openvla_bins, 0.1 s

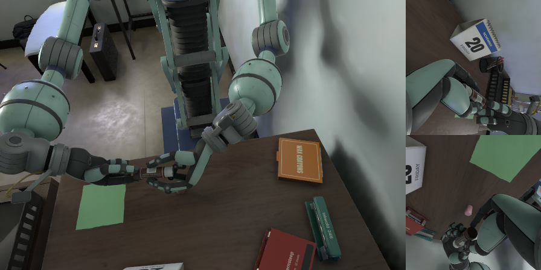R -148 84 517, 100 -4 -4, 5 42 91, 16, tips 14 25 124, 18 69 125, 7 44 70, -10 41 63. L -108 82 517, -100 6 3, -6 -99 -9, 16, tips 15 -31 124, 24 -62 125, 7 -61 125, -10 -43 56. Camera 598, -7 -57 -82

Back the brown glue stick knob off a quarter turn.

128 128 128 128 128 128 20 125 130 128 131 125 128 128 128 128 128 128 128 128 128 128 128 128 128 2 128 128 128 128 128 128 128 128 128 128 128 128
